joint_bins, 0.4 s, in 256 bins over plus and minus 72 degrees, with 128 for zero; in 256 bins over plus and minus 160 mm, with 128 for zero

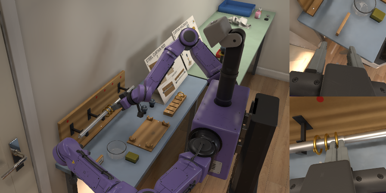R joints 132 17 45 115 -103 -66 133, 568 -76 161, 76 -6 -64, -8 -100 0, 5. L joints 92 79 91 99 -33 -85 -34, 512 319 174, 16 -59 -79, -96 -27 0, 45. Torso joints 702. Base. Camera -23 1049 1073, 30 -78 -55, -92 -38 4

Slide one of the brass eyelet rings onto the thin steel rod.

132 143 122 137 120 131 123 0 128 128 128 128 128 128 128 122 128 128 128 128
